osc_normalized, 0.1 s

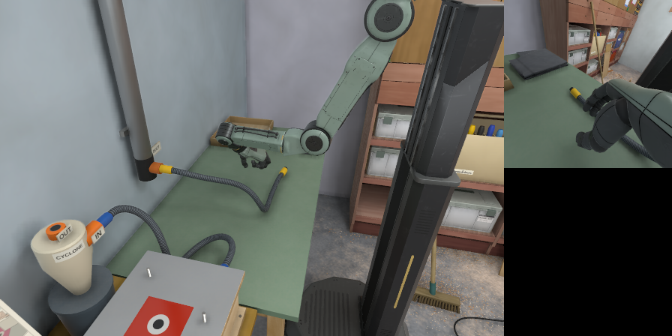R 495 -213 123, 16 -37 -92, -95 -32 -4, 47, tips 19 23 148, 31 89 150, 8 89 149, -13 48 79. Base. Camera 236 980 838, 19 -84 -52, -98 -21 -1

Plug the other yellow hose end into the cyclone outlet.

[-0.099, -0.084, -0.047, 0.003, 0.011, -0.111, 0.19, 0.000, 0.000, 0.000, 0.000, 0.000, 0.000, 0.000, 0.000, 0.000, 0.000, 0.000, 0.000, 0.000, 0.000, 0.000]
